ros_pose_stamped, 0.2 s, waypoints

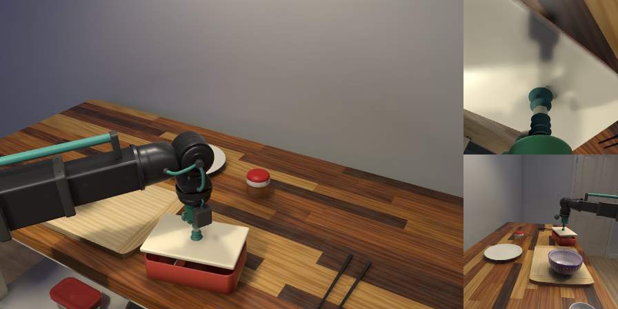R 152 -649 82, 0 0 -100, 31 -95 0, 0. Camera -568 -551 676, 85 -20 -49, -24 -97 -1
pose: {position: {x: 0.1521, y: -0.6489, z: 0.0819}, orientation: {x: -0.988, y: -0.155, z: 0.000, w: 0.001}}
gripper: {position: 0.0000}

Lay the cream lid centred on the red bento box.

pose: {position: {x: 0.1523, y: -0.6479, z: 0.0698}, orientation: {x: -0.988, y: -0.155, z: 0.000, w: 0.002}}
